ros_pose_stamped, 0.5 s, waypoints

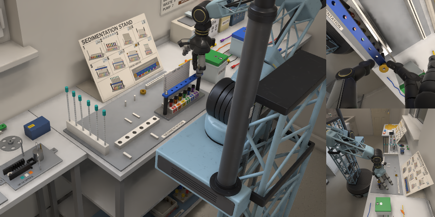R 487 -416 938, 0 0 -100, 79 -62 0, 31, tips 0 -28 175, 30 124 157, 0 26 178, -30 122 160. Camera -419 969 1952, 49 -63 -60, -76 -65 6
pose: {position: {x: 0.4866, y: -0.4162, z: 0.9376}, orientation: {x: -0.900, y: -0.436, z: -0.001, w: 0.000}}
gripper: {position: 0.0310}
thumb: {thumb_x: 0.0000, thumb_y: -0.0279, thumb_z: 0.1754}
index: {index_x: 0.0303, index_y: 0.1243, index_z: 0.1571}
middle: {middle_x: 0.0000, middle_y: 0.0264, middle_z: 0.1779}
ring: {ring_x: -0.0303, ring_y: 0.1218, ring_z: 0.1596}

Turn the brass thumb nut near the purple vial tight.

pose: {position: {x: 0.4670, y: -0.4351, z: 0.9375}, orientation: {x: -0.900, y: -0.436, z: -0.002, w: 0.002}}
gripper: {position: 0.0232}
thumb: {thumb_x: 0.0000, thumb_y: -0.0295, thumb_z: 0.1755}
index: {index_x: 0.0303, index_y: 0.1243, index_z: 0.1572}
middle: {middle_x: 0.0000, middle_y: 0.0261, middle_z: 0.1781}
ring: {ring_x: -0.0303, ring_y: 0.1258, ring_z: 0.1556}
